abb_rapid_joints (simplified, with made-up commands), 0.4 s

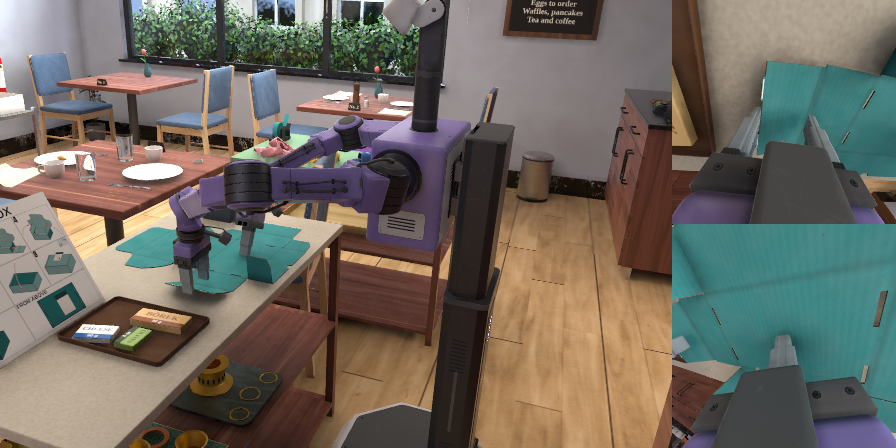R joints 87 20 70 77 -55 -58 62, 542 11 16, -1 41 -91, 3 -91 -41, 0. L joints 102 49 56 91 -58 -74 59, 537 267 37, 1 -8 -100, 3 -100 8, 62. Torso joints 716. Base. Camera -260 1392 722, 33 -87 -36, -93 -36 3
T_ROB_R: MoveAbsJ [86.5,20.2,70.4,76.9,-55.5,-58.5,62.2], v10, fine, tool0;
T_ROB_R: g_MoveTo 0.0;
T_ROB_L: MoveAbsJ [102.0,48.8,56.2,91.0,-57.6,-73.6,58.8], v10, fine, tool0;
T_ROB_L: g_MoveTo 61.9;
Set_torso [715.8];
Set_base [0.0,0.0,0.0];

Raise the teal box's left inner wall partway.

T_ROB_R: MoveAbsJ [85.6,19.5,70.3,75.7,-55.5,-58.3,61.5], v20, fine, tool0;
T_ROB_L: MoveAbsJ [108.4,45.2,58.2,93.4,-50.9,-80.1,65.7], v200, fine, tool0;
T_ROB_L: g_MoveTo 60.5;
Set_torso [714.2];
